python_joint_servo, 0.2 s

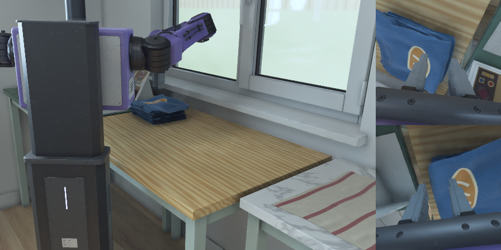R joints 113 38 58 85 -44 -90 -62, 571 -219 907, 0 0 -100, -78 -62 0, 36. L joints 81 10 100 78 -58 -95 45, 496 -101 906, -10 -35 -93, 74 59 -31, 36. Torso joints 694. Base. Camera -1123 -339 1243, 95 -1 -30, -1 -100 2
right.servo_j([1.970, 0.661, 1.021, 1.482, -0.760, -1.574, -1.084])
right.gripper.move(0.036)
left.servo_j([1.419, 0.171, 1.740, 1.356, -1.007, -1.663, 0.792])
left.gripper.move(0.036)
torso.move(0.694)
base.move(0.000, 0.000, 0.000)

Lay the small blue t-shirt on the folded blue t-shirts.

right.servo_j([1.982, 0.674, 1.017, 1.495, -0.750, -1.574, -1.063])
right.gripper.move(0.076)
left.servo_j([1.431, 0.163, 1.737, 1.347, -0.990, -1.679, 0.793])
left.gripper.move(0.076)
